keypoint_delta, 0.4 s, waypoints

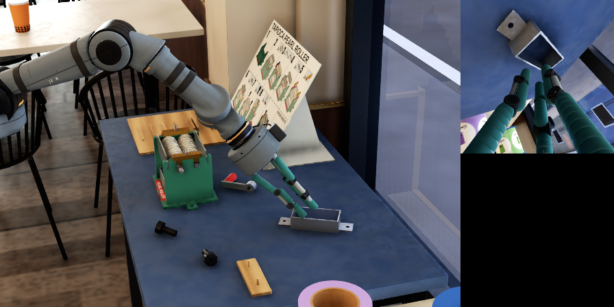R 135 818 1438, 65 74 -15, 23 -1 97, 22. Base. Camera 880, -2 43 90, 100 4 0

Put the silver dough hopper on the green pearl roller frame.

R512536495501499499501499499 B500500500
